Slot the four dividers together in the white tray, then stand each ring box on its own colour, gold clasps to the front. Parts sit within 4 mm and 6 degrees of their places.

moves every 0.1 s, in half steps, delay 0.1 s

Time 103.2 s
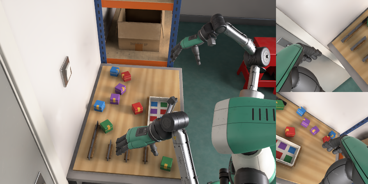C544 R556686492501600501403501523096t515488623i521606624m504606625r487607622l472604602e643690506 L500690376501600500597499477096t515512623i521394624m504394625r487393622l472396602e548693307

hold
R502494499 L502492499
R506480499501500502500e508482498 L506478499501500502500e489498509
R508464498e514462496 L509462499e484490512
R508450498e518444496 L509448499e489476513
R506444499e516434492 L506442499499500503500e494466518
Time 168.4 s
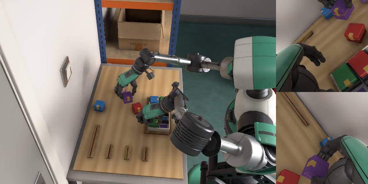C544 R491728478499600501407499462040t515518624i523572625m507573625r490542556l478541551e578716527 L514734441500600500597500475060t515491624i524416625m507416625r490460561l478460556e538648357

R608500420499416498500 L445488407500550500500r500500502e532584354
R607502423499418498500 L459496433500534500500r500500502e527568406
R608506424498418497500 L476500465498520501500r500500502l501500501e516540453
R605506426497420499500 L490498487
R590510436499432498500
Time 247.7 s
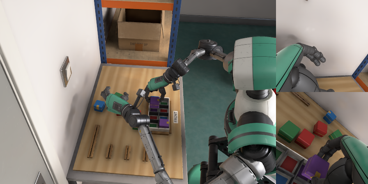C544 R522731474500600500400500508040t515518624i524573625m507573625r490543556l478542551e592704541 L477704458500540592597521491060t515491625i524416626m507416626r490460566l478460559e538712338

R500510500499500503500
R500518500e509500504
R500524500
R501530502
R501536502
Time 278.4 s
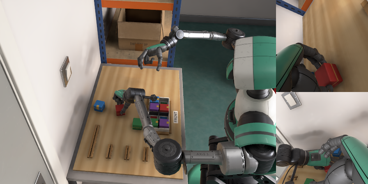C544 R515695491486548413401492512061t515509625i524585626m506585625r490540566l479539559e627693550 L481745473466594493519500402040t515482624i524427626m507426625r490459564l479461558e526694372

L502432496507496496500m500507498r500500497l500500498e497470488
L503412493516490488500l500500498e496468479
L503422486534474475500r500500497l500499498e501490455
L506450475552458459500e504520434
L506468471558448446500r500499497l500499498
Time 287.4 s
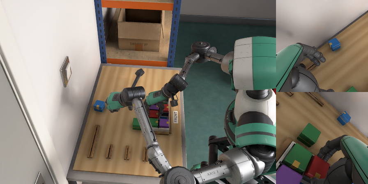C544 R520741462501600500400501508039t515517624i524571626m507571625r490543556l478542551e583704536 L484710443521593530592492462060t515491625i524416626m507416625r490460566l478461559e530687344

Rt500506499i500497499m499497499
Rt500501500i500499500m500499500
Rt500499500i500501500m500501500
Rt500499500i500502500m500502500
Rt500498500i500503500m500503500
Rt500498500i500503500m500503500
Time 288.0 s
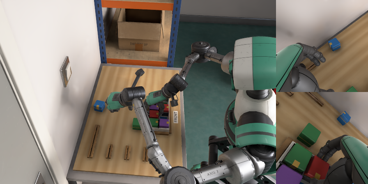C544 R520741462501600500400501508043t515514624i524573626m506573625r490543556l478542551e583704536 L484710443521593530592492462060t515491625i524416626m507416625r490460566l478461559e530687344

Rt500493500i500511500m500510500r500500503l500499503
Rt500494500m500510500r500499504
Rt500497500r500498507l501498506
Rl500499503
Rr500500504l501498503
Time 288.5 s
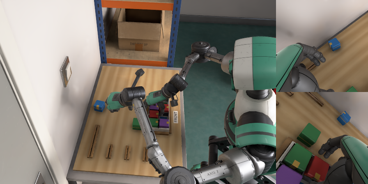C544 R520741462501600500400501508060t515508624i524584626m506584625r490541561l478540555e583704536 L484710443521593530592492462060t515491625i524416626m507416625r490460566l478461559e530687344

Rr500500502l501499503
Rr500500502
Rr500500502l500500502
R499492498r500500502
R499476498l500500501
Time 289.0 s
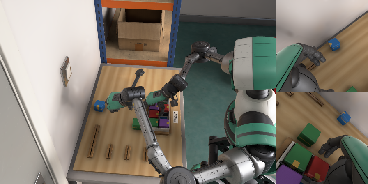C544 R520741462501600500400501508060t515509624i524584626m506584625r490541565l479539559e583704536 L484710443521593530592492462060t515491625i524416626m507416625r490460566l478461559e530687344

R500462500 L504502502500506504500
R502458499 L511508503500514512500e504500491
R501458502500498500500 L523522507497532525500e507506481
R500460507498496501500 L537536510495552541500
R497454533493486504500 L549548515491568550500
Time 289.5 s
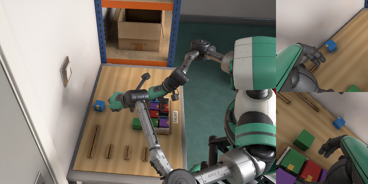C544 R520732462501600500400501507060t515509624i524584626m506584625r490541566l479539560e582701536 L487713444514596526585502448060t515491625i524416626m507416625r490460566l478461559e531688342

R491438566486470508500 L553550517487576552500
R489424593481456511500 L554552519480580552500
R489418608477450516500e624466553 L554554519474580549500e502508499
R486418612477448519500e612468537 L553556517469578545500e496502512
R485418613479448522500 L549556515467574541500e490500522
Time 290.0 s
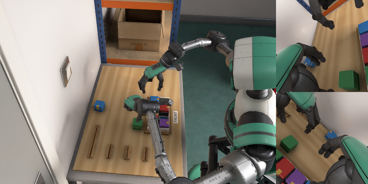C544 R517715481495599486403491476060t515509624i524584626m506584625r490541566l479539560e602695547 L499727448482598511527516405060t515491625i524416626m507416625r490460566l478461559e533693338

R485420610481450526500 L538552512472558531500e490504522
R486424607482450528500 L521542508483534518500e493506516
R489434589486458523500 L508526502493514507500
R493456561489470516500
R495476531495484510500
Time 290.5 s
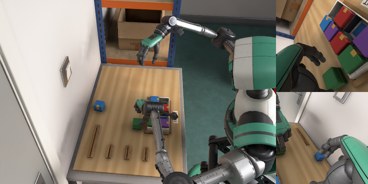C544 R513696506485593466425467443060t515509624i524584626m506584625r490541566l479539560e613692550 L505737450466594504490500401060t515491625i524416626m507416625r490460566l478461559e531694342

R500490512 L499500498500500500500
R501496502500498500500 L500500500
hold
hold
L494514501t500496500i500503500m500505500
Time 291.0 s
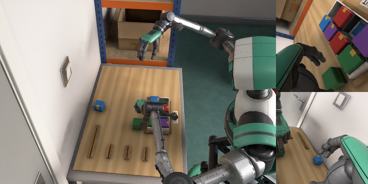C544 R513694508484592464429464440060t515509624i524584626m506584625r490541566l479539560e612693549 L505737450466594504489500401060t515491625i524416626m507416625r490460566l478461559e531694342

R502500499 L489530502
L487538501t500496500i500503500m500505500
L487532501t500496500i500504500m500505500
L491520501t500496500i500505500m500505500
Lt500496500i500506500m500505500
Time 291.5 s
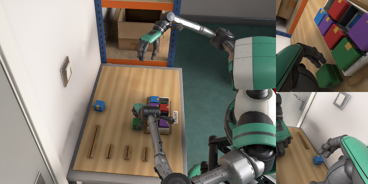C544 R513694508484592464429464440060t515509624i524584626m506584625r490541566l479539560e612693549 L502745450466594504490500401049t515486625i524421626m507423625r490460566l478461559e531697343

Lt500496500i500506500m500505500
Lt500496500i500507500m500505500
Lt500501500i500507500m500501500
Lt500498499i500503499m500501499
Lt501492499i499503499m500503499r500500499l501499499
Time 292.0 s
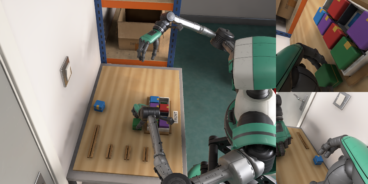C544 R513694508484592464429464440060t515509624i524584626m506584625r490541566l479539560e612693549 L502745451466594504489500401042t515485625i524429626m507427626r490460566l478461559e531698343

L500496500t501486498i499504499m500505499r500500497l501499497
L500484500t501486498i499505499m500505499
L500464500502500499500i499507498m500506498r500500497
R500498500 L500436500504498495500m499507498r500500497l500500498
L497416499512492488500l500500498
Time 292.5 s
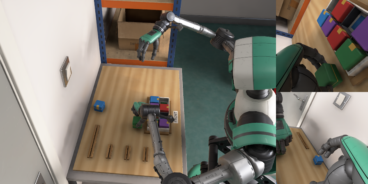C544 R513694508484592464429464440060t515509624i524584626m506584625r490541566l479539560e612693549 L502740451467594504490501401040t515482624i524428625m507428625r490460563l479460556e531697343

L488424500528480473500r500500497l500499498e508488479
L478448499543468455500e515510467
L474466500549460442500r500499497l500499498e518526468
L472474501547458436500e518534472
L471476502545458432500e516530481
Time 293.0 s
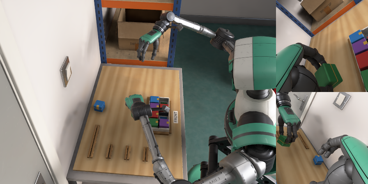C544 R513694508484592464429464440060t515509624i524584626m506584625r490541566l479539560e612693549 L499725452495595529520530407040t515483624i523428625m506428625r490460559l478459553e533697337

R502500499501498502500 L473478502541458428500r500499498l500499498
R496502490499492506500 L473478502536462424500
R488502477494482513500 L473478502534466421500
R476506456489464528500 L474480504529470417500t500487498i500506499r500499499
R466510437485448540500 L474482504525474414500
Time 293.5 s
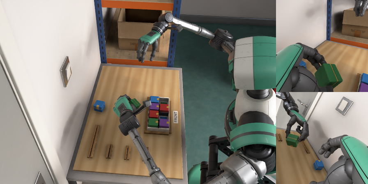C544 R511694505481590460437458435060t515509624i524584626m506584625r490541566l479539560e610694549 L493719453536568564570526433040t515483624i523428625m506428625r490459557l478458551e536704335

R460512426484440550500 L475482506521480412500e493512516
R457514423485440556500 L475484506518486411500e493508519
R458514420488442561500 L476482507516492411500
R460510419490446565500 L478480506514498412500
R461512421491452566500e414526433 L481482507514504412500
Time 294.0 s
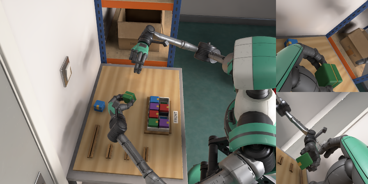C544 R500696485470571436502434425060t515509624i524584626m506584625r490541566l479539560e590707539 L488712456560515579579474445040t514483624i524428625m506428625r490458556l478458551e535707340

R462512427492458564500e422514433 L484486508513508417500
R470508443495468550500e442504447 L488488507510508440500
R483506464497482533500 L493492504508508463500e497520530
R492500484499492517500 L497494502503504482500e500516519
hold
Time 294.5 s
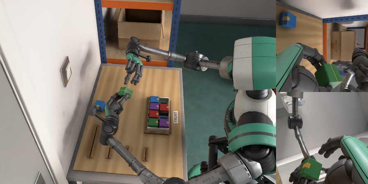C544 R493698470464552423550441437060t515509624i524584626m506584625r490541566l479539560e573711525 L484708457561473575552442437040t514483624i524428625m506428625r490458556l478458551e533712349

hold
hold
R493504485503496498500t500503500i500497500m500498500
R487510471507494496500t500505500i500495500m500495500
R484514463t500505500
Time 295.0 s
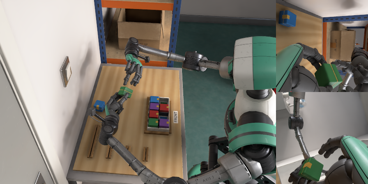C544 R492698468465553423552442437058t515510624i524583626m506583625r490541566l479539560e572710523 L484707457561473575551442437040t514483624i524428625m506428625r490458556l478458551e533713350

R488514470502498499500t500505500i500495500m500495500
R494510483t500504500i500495500m500495500
R499504494t500504500i500495500m500495500
Rt500504500i500495500m500496500
Rt500504500i500494500m500496500
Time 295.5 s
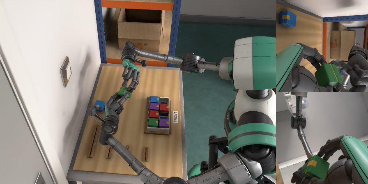C544 R490701463467555423552443437043t515517624i524575626m506575625r490541566l479539560e568710519 L484707457561473575552442437040t514483624i524428625m506428625r490458556l478458551e533712350

Rt500499500i500497500m500495500
Rt500503500m500499500
Rt500508499i499497499m500498499r500500498l500501498
Rt501513498i499495499m500497499r500500497l501500497
Rm500496499l501500497
Rt501513498i500493499m500494499r500500497l501501497
Rt501512498r500500497l501500497
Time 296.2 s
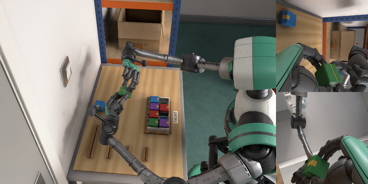C544 R490701463467555423552443437040t515518624i524573626m507574625r490541564l479539557e568710519 L484707457561473575552442437040t514483624i524428625m506428625r490458556l478458551e533712350

Rl500500498
Rr500500497l500500498 Lt501490499i499505500m500505499r500499500
Lt500497500i500502500m500502500
Rr500501497l500501498 Lt500501500i500499500m500499500r500501500
Lt500501500m500499500r500501500
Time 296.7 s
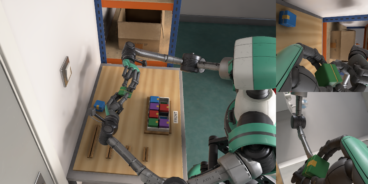C544 R490701463467554423552443437040t515519624i524573626m507573625r490541560l479540554e568710519 L484707457561473575552442437040t514483624i524428626m506428626r490457556l478458551e533712350

Lt500502500i500498500m500498500
Rm499494498r499501498l500501499 Lt500502500i500497500m500498500
Lt500505500i500493500m500493500r500500501l500501501
Lt501507500i500490500m500490500r500502503
Lt501505500r500501506l501502505
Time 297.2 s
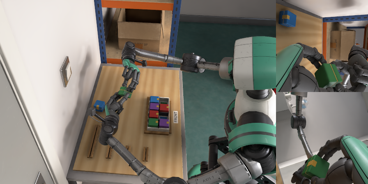C544 R490701463467555423552443437039t515518624i524573626m506573625r490542557l478541551e568710519 L484707457561473575552442437051t514488624i524422626m506422626r491458557l478459551e533712350

Lt501502500r500501504l500501503
Lr500500503l500501503
Lr500500502l501502503
hold
Lr500500502l501501502
Lr499500502l500500501
hold
L499500498r500500502l500499501
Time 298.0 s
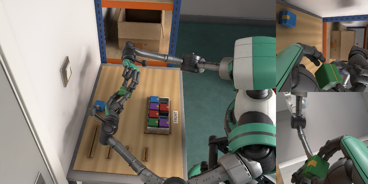C544 R490701463467555423552443437039t515518624i524573626m506573625r490542557l478541551e568710519 L484707457561473575552442437060t515491624i524416626m506416626r490460564l479462558e533712350

R501498502 L491504489
R502498503 L481508477499500503500r500500501l500499501
R506492510502500499500 L471510464491500515500
R517490520505502497500 L468508459481498530500
R541496533517506485500 L476498468468498550500
